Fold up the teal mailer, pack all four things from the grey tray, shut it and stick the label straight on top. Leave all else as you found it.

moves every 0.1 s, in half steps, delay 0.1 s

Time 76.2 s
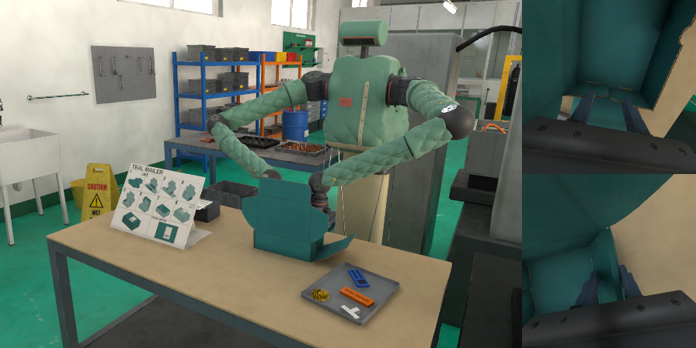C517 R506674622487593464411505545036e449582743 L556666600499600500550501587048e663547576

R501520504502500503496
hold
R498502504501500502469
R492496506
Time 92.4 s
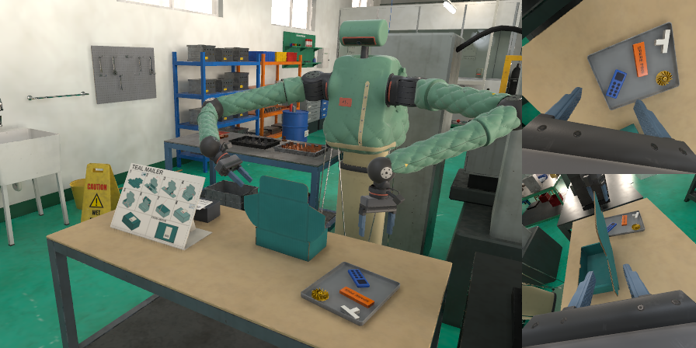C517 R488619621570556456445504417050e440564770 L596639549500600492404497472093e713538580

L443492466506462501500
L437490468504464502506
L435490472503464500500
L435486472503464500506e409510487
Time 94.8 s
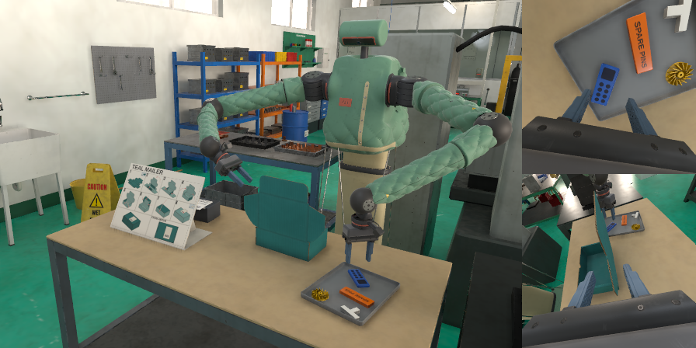C517 R487619621570556456445504417050e440565770 L585667550501600499401500484063e695552577

L509554508500508500500e474532503
L504540502500502500497e470526501
L502530499
L501524502
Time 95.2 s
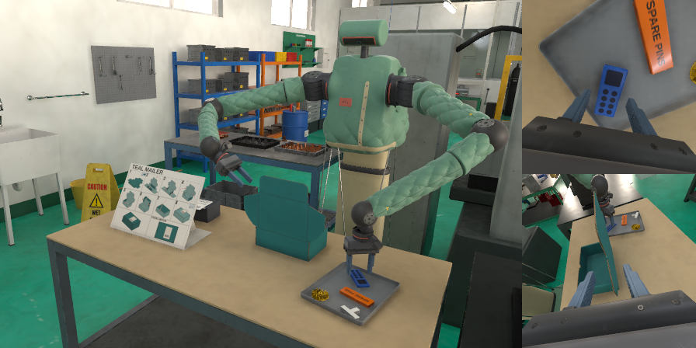C517 R487619621570556456445504417050e440565770 L587678551501600500401501489063e694558578

L502520503
L504516502
L503510500
L503502500
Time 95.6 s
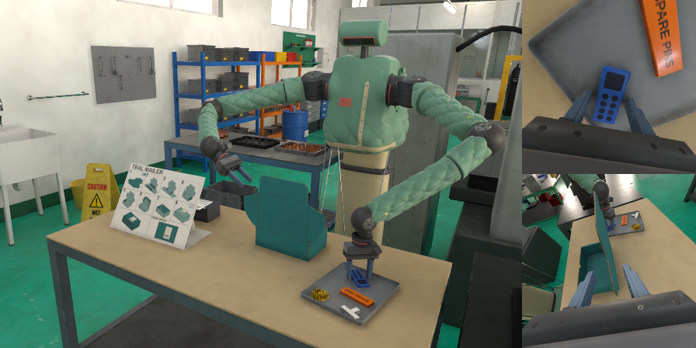C517 R488619621570556456445504417050e440565770 L587682551501600500401501489060e692561578

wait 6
L503496500
hold
hold
hold
L501498502500500500460
L501498502500500500460
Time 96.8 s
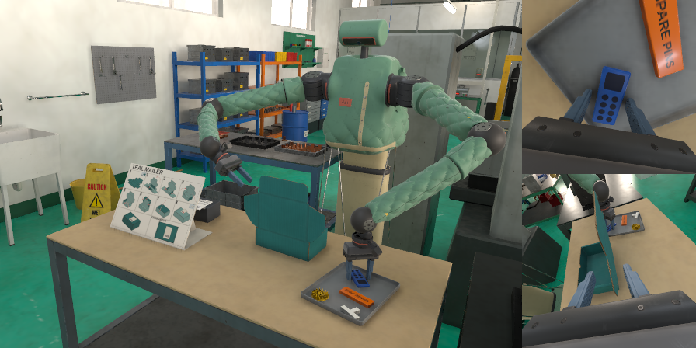C517 R487619621570556456445504417050e440565770 L587682551501600499401501489060e692561578

L503498500498500501460
L503496500498500501460
L504496502500500500490
L501498502500500500490
L503498500500500500490
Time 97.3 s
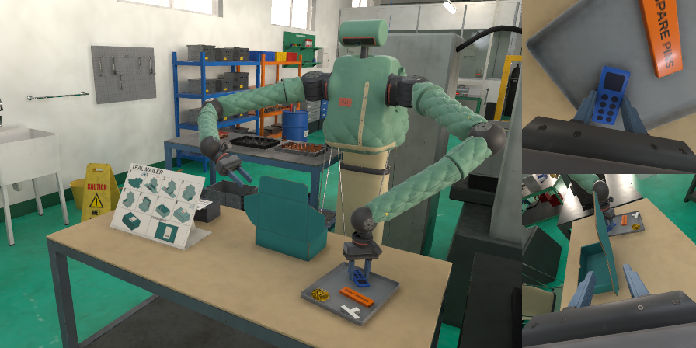C517 R487619621570556456445504417050e440565770 L587682551501600499401500489043e693561578

hold
hold
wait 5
L501456502
L502414503e508462494
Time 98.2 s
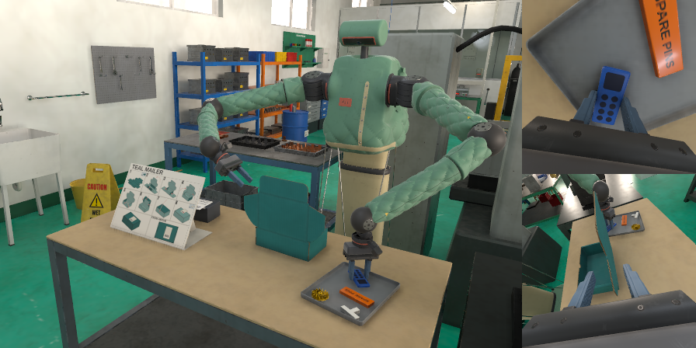C517 R487619621570556456445504417050e440565770 L587682551501600499401501489043e692561578

L505388503500502500500e515448493
L513396510500504500500e523454497
L533404525500512500500e538456500
L554418547502522499500
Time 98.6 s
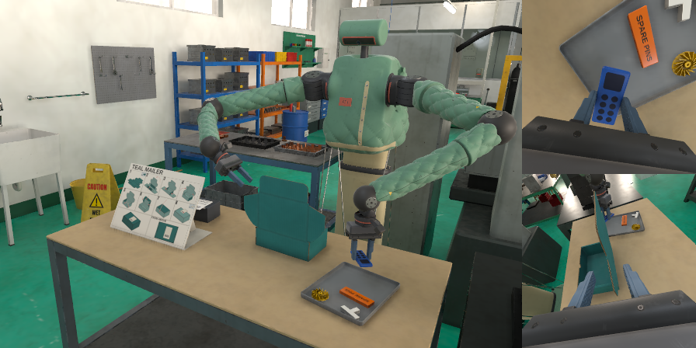C517 R487619621570556456445504417050e440564770 L588661553500600498400500491043e699551578

L570444564502532499500
L576468575502538499500e569486517
L557488580502540499500e545494513
L525492577501540502500e514496505
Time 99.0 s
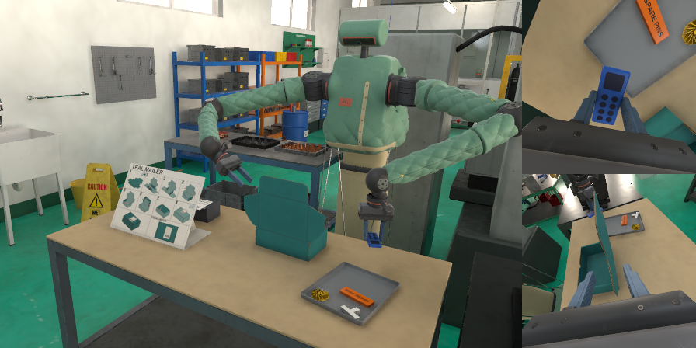C517 R488619621570556456445504417050e440565770 L601651566500600499401500514043e715544580

L482492575500540500500e473498491
L447490569502538499500e440500481
L416492568502534499500e407510476
L399492569500532500500e389508475
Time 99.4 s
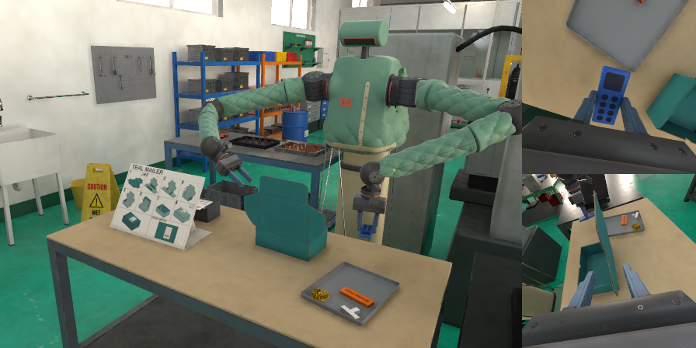C517 R488619621570556456445504417050e440565770 L596650580500600499408500540043e713542580

L392494569500526500500e376514478
L397494563500516500500e378516484
L398494562501510502500e385518489
L402494559e384518494
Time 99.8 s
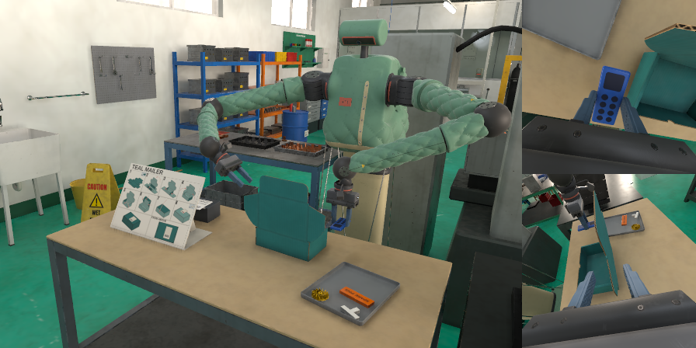C517 R487619621570556456445504417050e440564770 L574649594501600499416501554043e692544576

L405496557e383520500
L405498557e384522504
L405498554e388524509
L405496557e389522513
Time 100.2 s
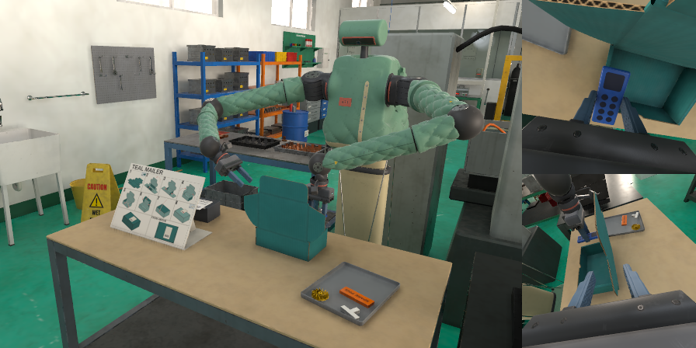C517 R487619621570556456445504417050e440565770 L554649605500600500417500555043e670546575

L403496558e387518517
L405498557
L403498555
L408502551e397522530
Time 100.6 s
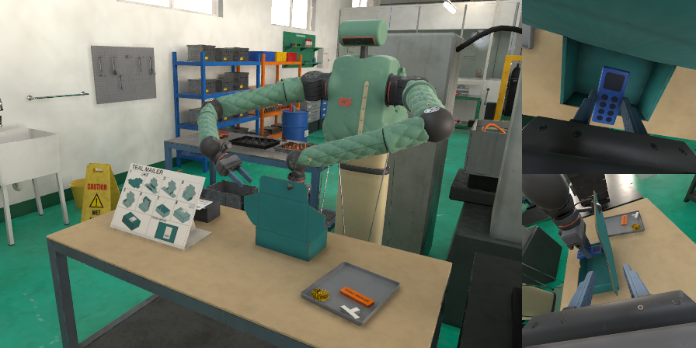C517 R487619621570556456445504417050e440565770 L533649617500600500417500555043e648549578

L428526541
L454554529
L481576515
L495582504
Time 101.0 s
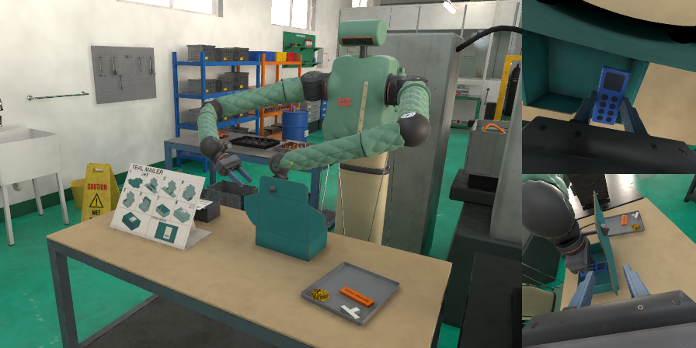C517 R487619621570556456445504417050e440564770 L519657624500600500417500555043e632555584

L503586500e476556521
L504582502
L503572500
L504558502
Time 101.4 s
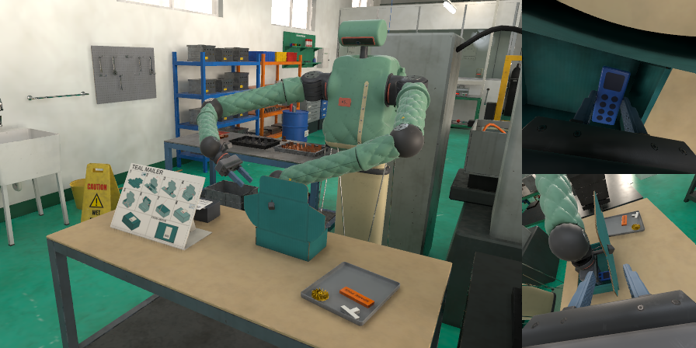C517 R488619621570556456445504417050e440564770 L519675624500600500417500555043e628565587

L503534500
L504520502
L503506500
hold
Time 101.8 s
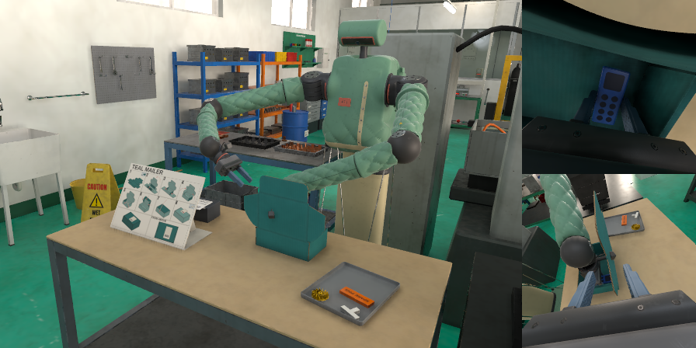C517 R487619621570556456445504417050e440564770 L519682624500600500417500555043e628571589

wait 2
L501498502500500500510
L501498502500500500509
hold
L503496500
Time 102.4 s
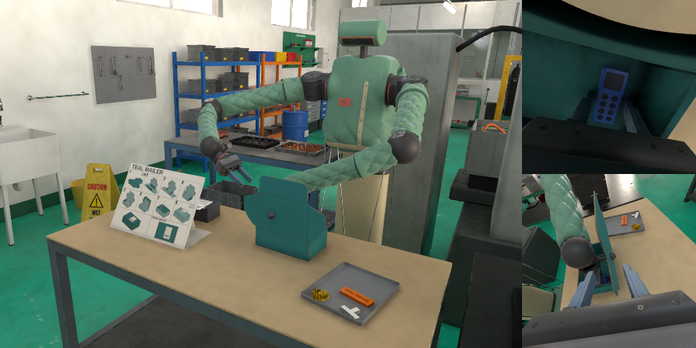C517 R487619621570556456445504417050e440565770 L519682624500600500417500555053e628571589

L503484500
L503464500e493482498
L503434500e494464492
L503406500e500452487
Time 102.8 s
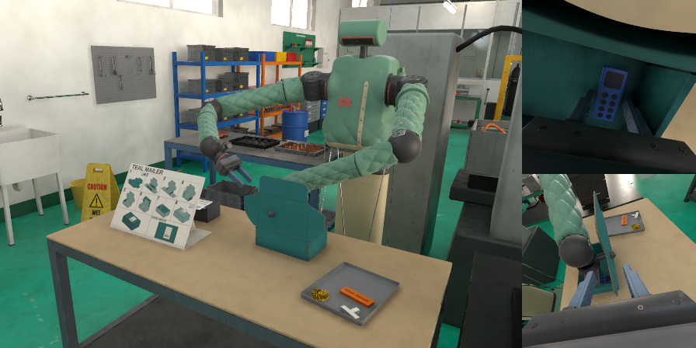C517 R487619621570556456445504417050e440565770 L519680624500600500417500555052e628569588

L507390499e506448485
L510386497e510444484
L536400482
L573436461
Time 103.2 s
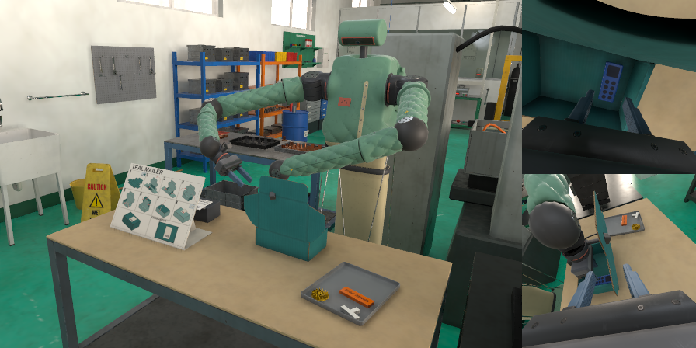C517 R487619621570556456445504417050e440564770 L520659624499600499417500555052e631557584

L607468439e598478469
L619490435e606484473
L622498435e608490479
L625502436499500498500e615496484
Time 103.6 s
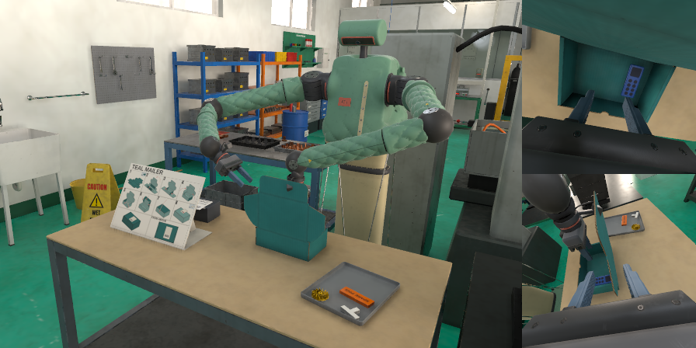C517 R488619621570556456445504417050e440564770 L538650614499600500417500555052e651549578

L625500436e618492489
L622500435e618490494
L620500426e617490500
L615502423500498500500e606492506
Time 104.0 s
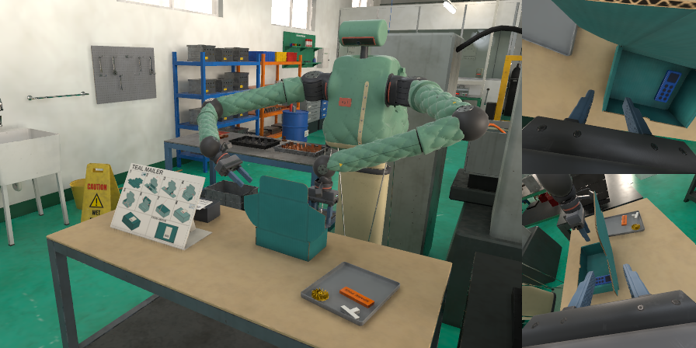C517 R487619621570556456445504417050e440565770 L563651600499600499417500555052e677546575

L609504412500494500503e599492509
L596504402500490500500e583496512
L584504393500486500504e565502512
L576504382499484498500e551500511
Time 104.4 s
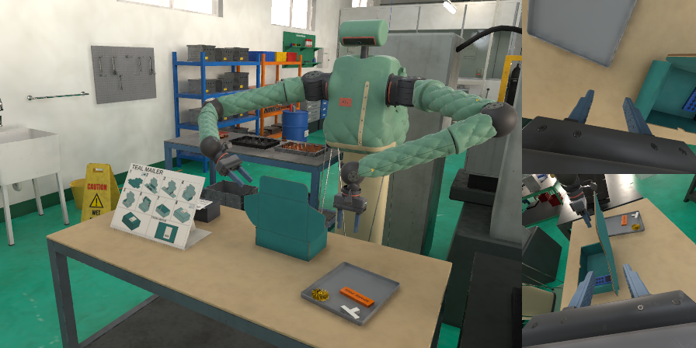C517 R488619621570556456445504417050e440565770 L584652583499600499415500553055e700544577

L566506383500484500500e535504509
L565506375500482500500e526508507
L554506377500480500505e507508502
L536506373499478498500e482512496
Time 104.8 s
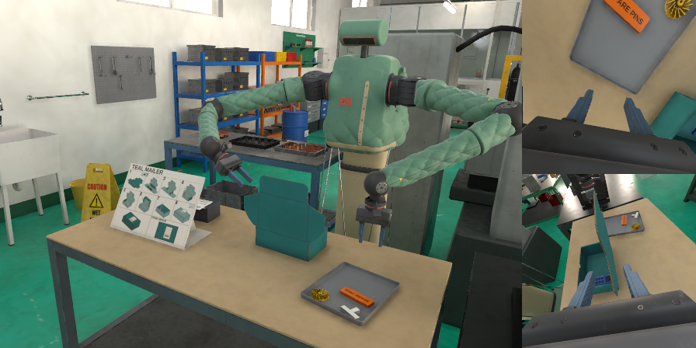C517 R487619621570556456445504417050e440564770 L598654558500600500409500542056e712544580

L494508385499476498503e442520487
L440506410498476501500e400526479
L393506441498476501500e367530477
L369504468497480500500e354532482
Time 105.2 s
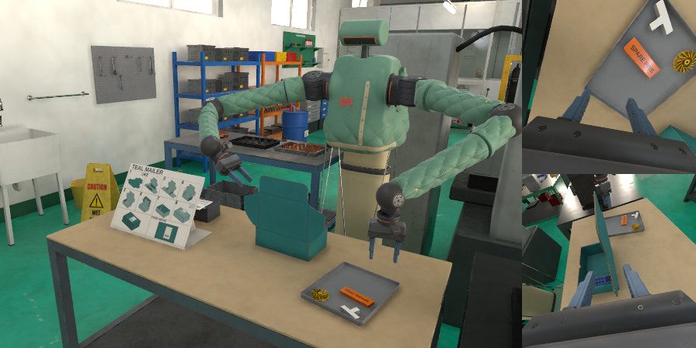C517 R488619621570556456445504417050e440565770 L598656534500600500404500527064e704546578

L361502484497482500504e346532488
L359502491498482501500e342532496
L360502490500482500500e337536506
L362502489500482500500e331540515
